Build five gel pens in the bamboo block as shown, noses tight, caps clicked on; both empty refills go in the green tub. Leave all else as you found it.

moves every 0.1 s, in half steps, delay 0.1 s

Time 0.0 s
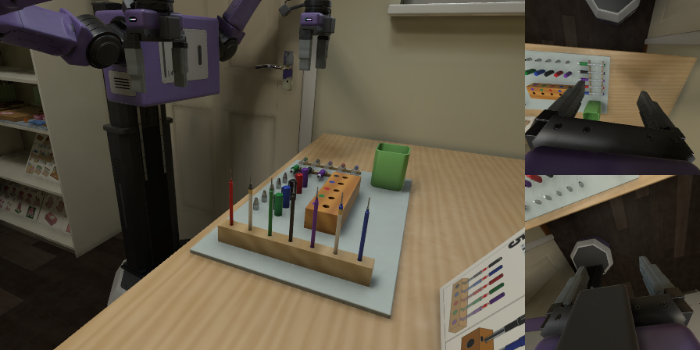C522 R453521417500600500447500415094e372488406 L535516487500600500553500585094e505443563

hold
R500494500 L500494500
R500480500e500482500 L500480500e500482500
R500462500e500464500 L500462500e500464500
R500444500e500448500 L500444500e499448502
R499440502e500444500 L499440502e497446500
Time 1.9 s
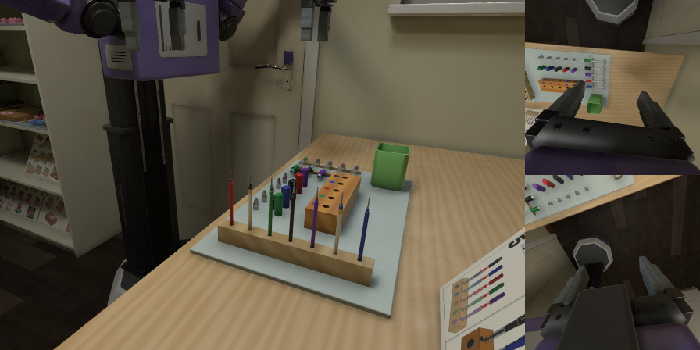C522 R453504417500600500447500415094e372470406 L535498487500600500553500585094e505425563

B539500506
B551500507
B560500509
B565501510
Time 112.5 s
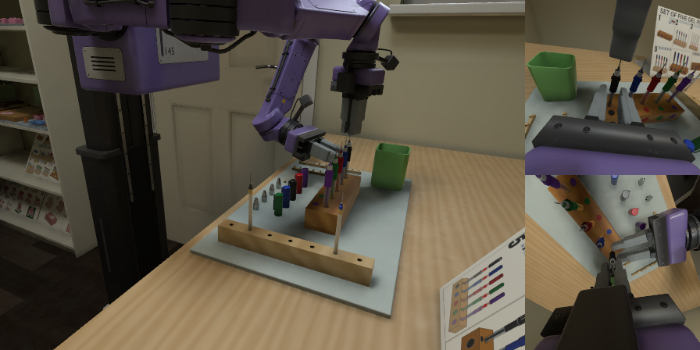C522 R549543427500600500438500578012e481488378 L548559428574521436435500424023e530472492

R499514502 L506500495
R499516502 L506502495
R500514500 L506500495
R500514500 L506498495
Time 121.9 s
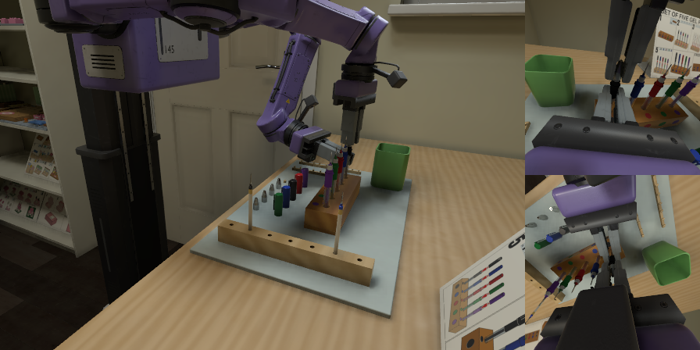C522 R549549428500600500569500573011e482482379 L551559426574521436435500424012e530472493

R500500500500548500500
R500500500500572500500e502486504
R500500500500602500500
R500500500500626500500e503470510
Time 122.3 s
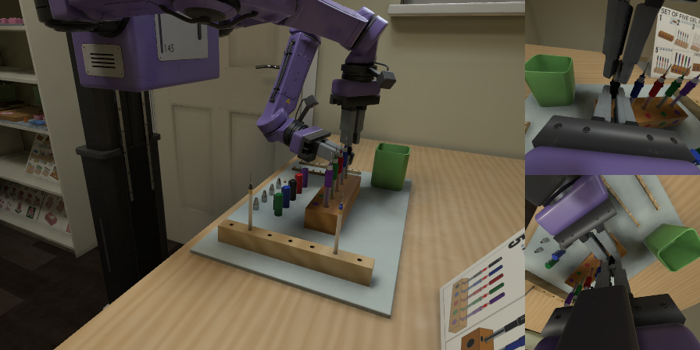C522 R549549428500600500590500543011e482480380 L551559426574521436435500424012e530472492

R500500500499634502500
R500500500499636502500e502466514
R500500500499632502500
R500500500500608500500e501478508
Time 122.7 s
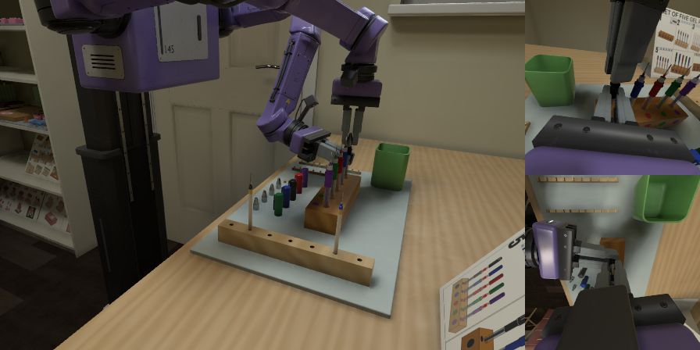C522 R550549428500600500593500464011e482474381 L551559426574521436435500424012e530472493

R498500499500578500500
R498500499500556500500
R500500500500546500500
R500500500500544500500
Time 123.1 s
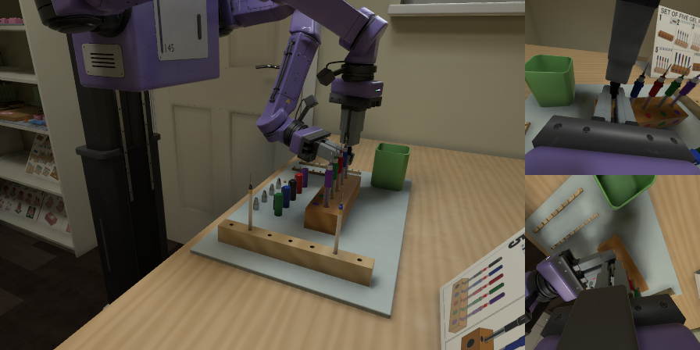C522 R549549427500600500565500424011e482470383 L551559426574521436435500424012e530472492

R499500502500548500500
R499500502500572500500e500484510
R499500502500602500500
R499500502502626501500e500472520
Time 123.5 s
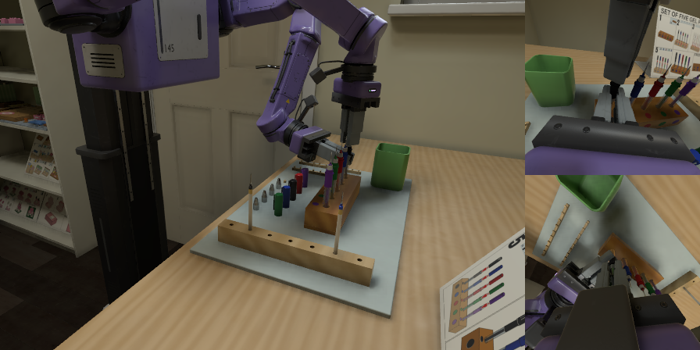C522 R549549428501600500534500406011e482467384 L551559426574521436435500424012e530472492

R500500500502634501500
R500500500502636501500e501470526
R500500500500636500500
R499500502500636500500
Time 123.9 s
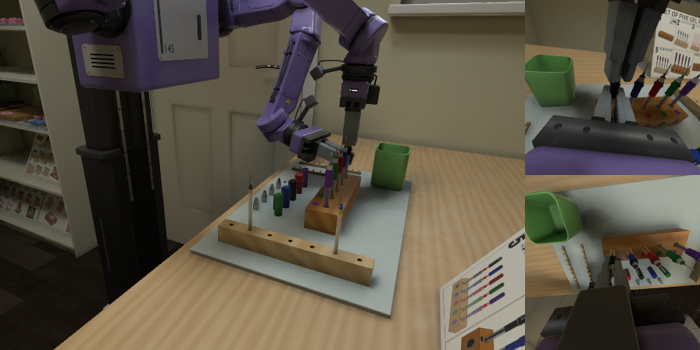C522 R549549427500600500455500411011e482462389 L551559426574521436435500424012e530472492

R499500502500632500500e500468534
R499500502500614500500
R500500500500590500510
R500500500500554500509
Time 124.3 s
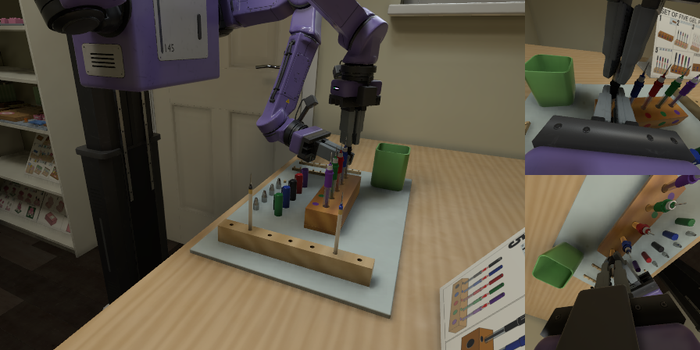C522 R549549428500600500405500467012e482456394 L551559426574521436435500424012e530472492

R500500500500526500500
hold
R500498500500496500500
R500498500500456500500e500512483
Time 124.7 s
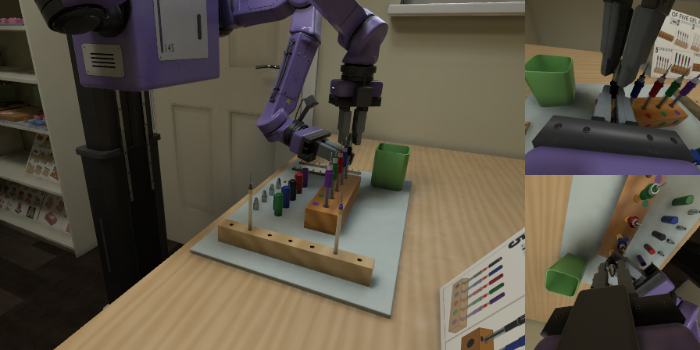C522 R549549428500600500401500485020e482454397 L551559426574521436435500424012e530472492

R500500500500412500500
R500500500500378500500e502534460
R500500500500366500500
R500500500500364500500
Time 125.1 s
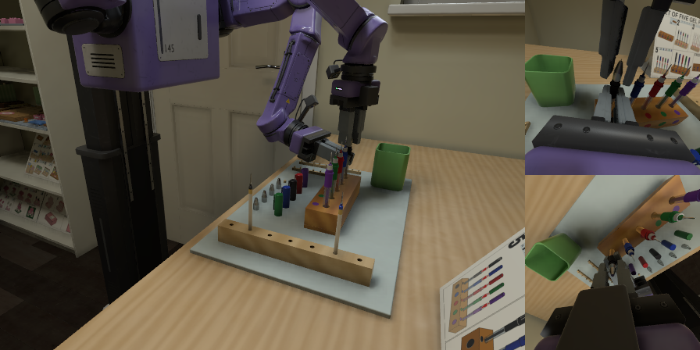C522 R549549428500600500422500437020e482457393 L551559426574521436435500424012e530472492

R500500500500364500500e500536468
R500500500500364500500
R501500498500364500500
R501500498500364500500e500538476
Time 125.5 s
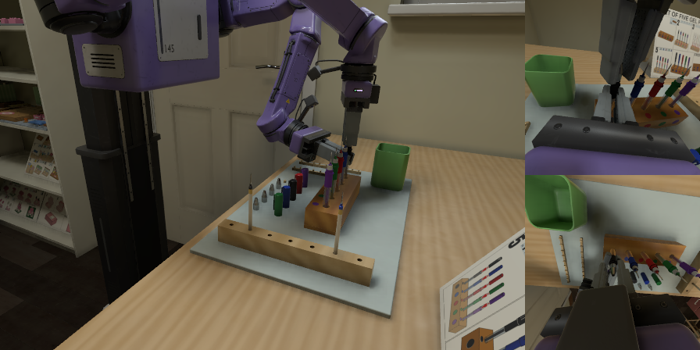C522 R549549428500600500495500400020e482463387 L551559426574521436435500424012e530472492

R500502500500364500500
R500500500500366500500e499542477
R500500500500366500500
R500500500500364500500
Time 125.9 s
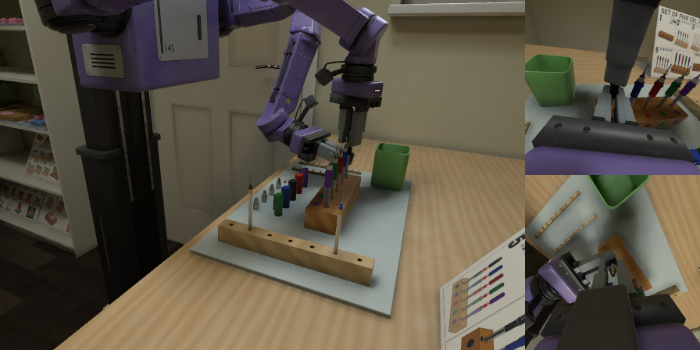C522 R549549428500600500570500429020e482470383 L551559426574521436435500424012e530472492

R500502500500364500500e499538487
R500502500500364500500
R500500500500364500500
R500500500500364500500e495534489
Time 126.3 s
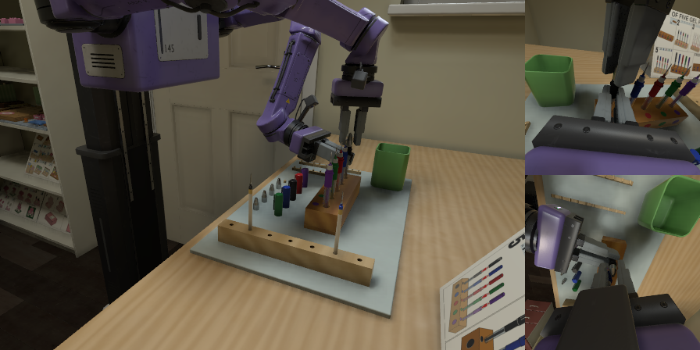C522 R549549427500600500600500504020e482477381 L551559426574521436435500424012e530472492

R499500502500364500500
R500502500501364498500e499536492
R500500500501364498500
R500500500501364498500e498536496
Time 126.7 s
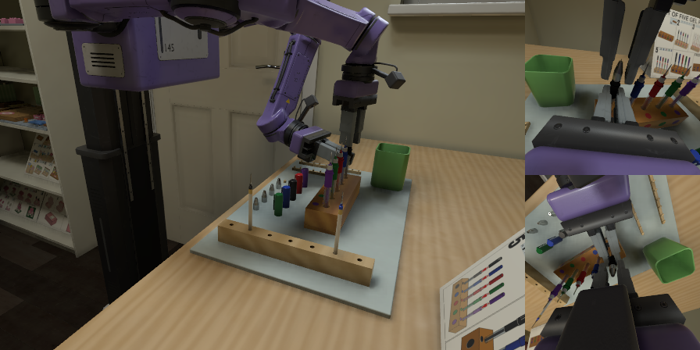C522 R550549428500600500564500577020e482482379 L551559426574521436435500424012e530472492

R500498500500364500500
R498500499500364500500e497534498
R498502499500368500500
R500500500500386500500e496532499
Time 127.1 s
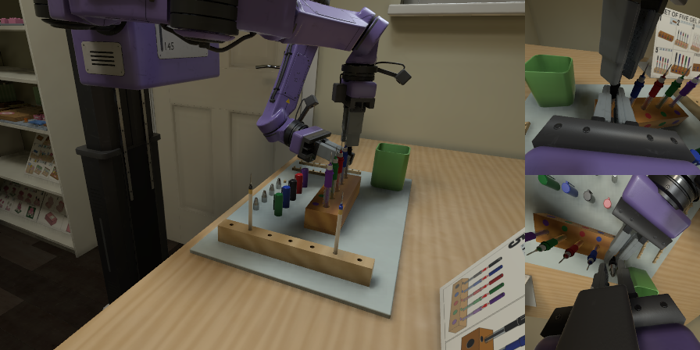C522 R549549428500600500485500599020e481487379 L551559426574521436435500424012e530472492

R502500501500410500500
R499500502500446500500
hold
R500500500501494498500
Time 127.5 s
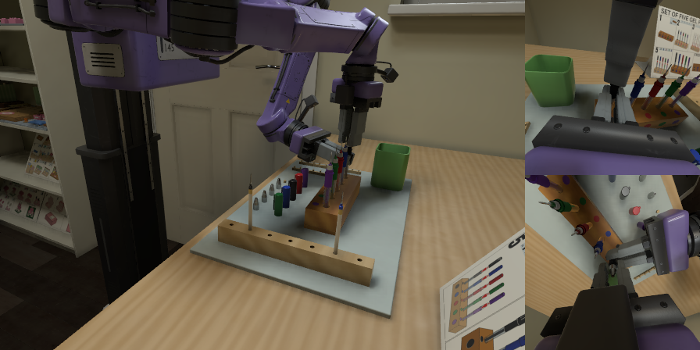C522 R549549428500600500439500579020e481492379 L551559426574521436435500424012e530472492

hold
R500500500500500500500
hold
hold
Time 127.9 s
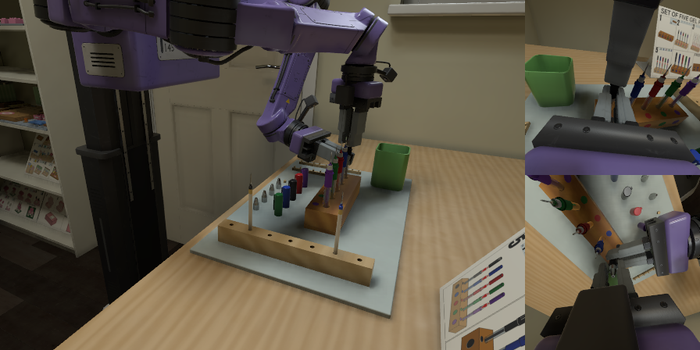C522 R549549427500600500438500579020e481492379 L551559426574521436435500424012e530472492

R500500500500500500480
hold
hold
hold
R500500500500506500500
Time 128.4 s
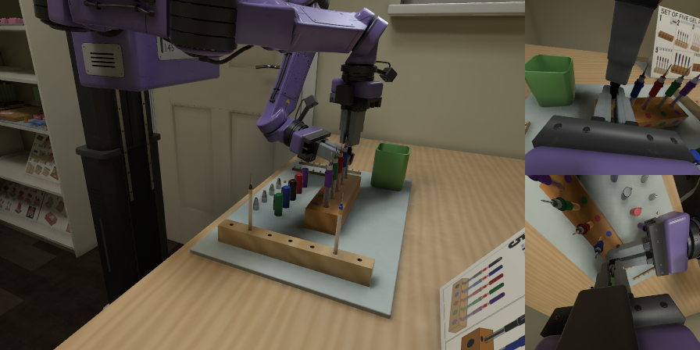C522 R549549427500600500438500578012e481492379 L551559426574521436435500424012e530472492

R500500500500542500500
R500500500500586500500e503484500
R500500500500622500500
R500500500498634499500e501472498
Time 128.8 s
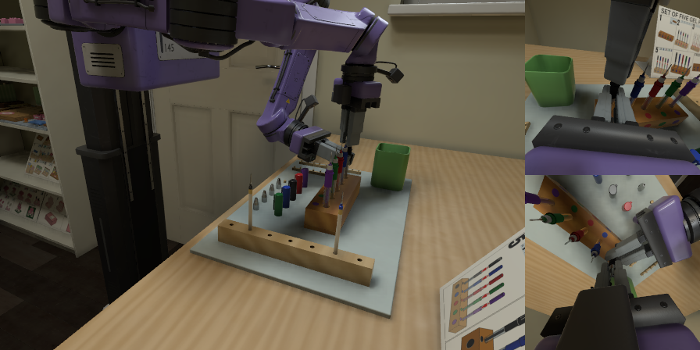C522 R549549427500600500465499594012e481490379 L551559426574521436435500424012e530472492

R500500500498636499500
R500500500498636499500e503470502
R500500500500636500500
R500500500499636502500e503470507
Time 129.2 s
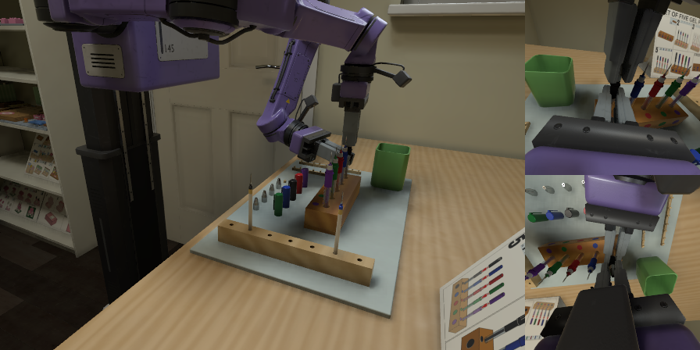C522 R549549428501600500546500589012e481485379 L551559426574521436435500424012e530472492

R500500500499636502500
R500500500499636502500e505470511
R500500500500636500500
R500500500500636500500e501470508
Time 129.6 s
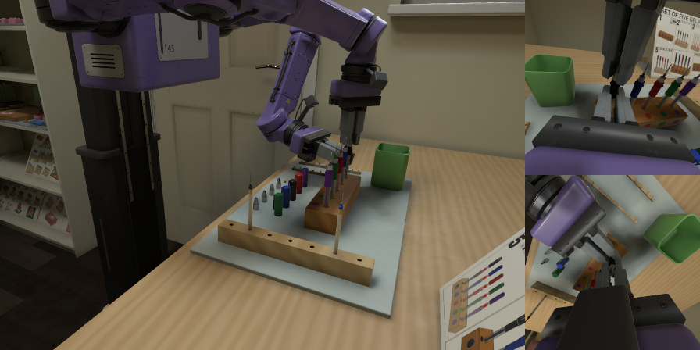C522 R549549428500600500597500525012e482479380 L551559426574521436435500424012e530472492

R498500499500636500500
R498500499499636502500e502468514
R500500500499636502500
R500500500499632502500e503470520
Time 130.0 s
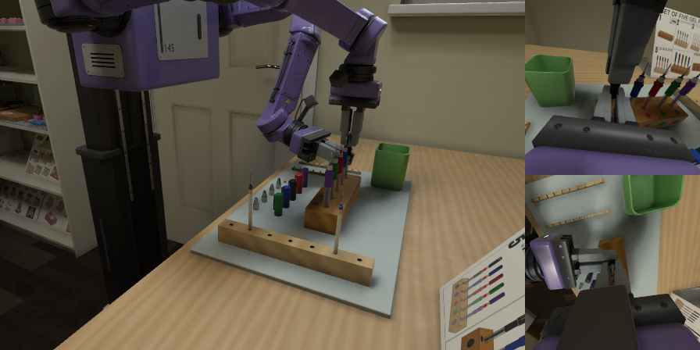C522 R549550428500600500584500445012e482473382 L551559426574521436434500424012e530472492

R500500500500608500500
R498500499500578500500
R498500499500554500500
R498500499500546500500
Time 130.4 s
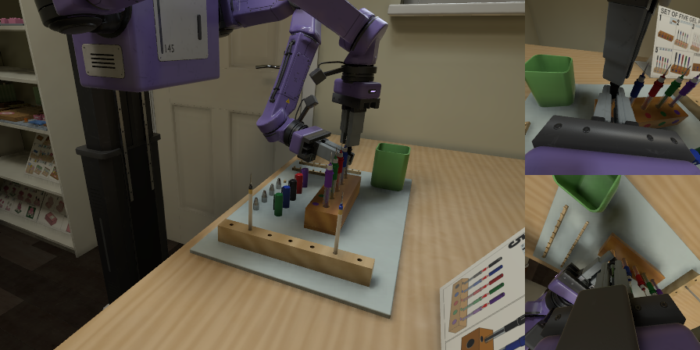C522 R550550427500600500535500406012e482468384 L551559426574521436435500424012e530472492

R499500502500544500500e501492506
R499500502500548500500
R499500502502572501500
R500500500502602501500e500474520
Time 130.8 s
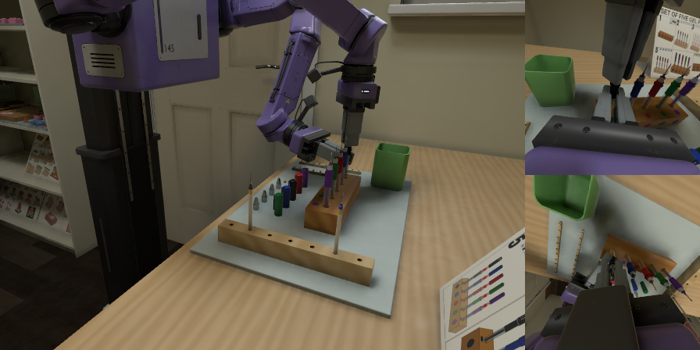C522 R550550428501600500507500400012e482466386 L551559426574521436435500424012e530472492

R499500502500626500500
R499500502500634500500e499466529
R499500502500636500500
R499500502502632501500e499474529
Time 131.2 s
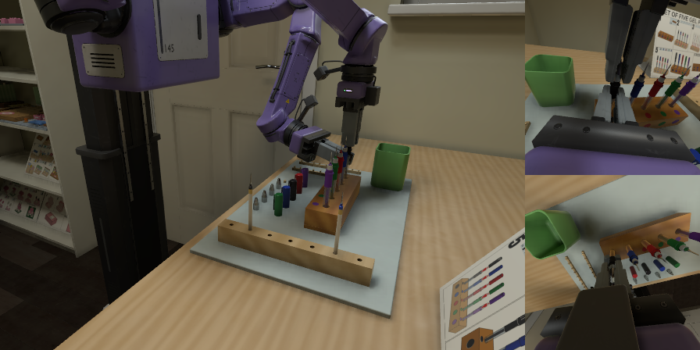C522 R549550427500600500437500422012e483460390 L551559426574521436435500424012e530472492

R499500502500614500500
R499500502500590500510
R499500502500554500508
R500498500500520500500
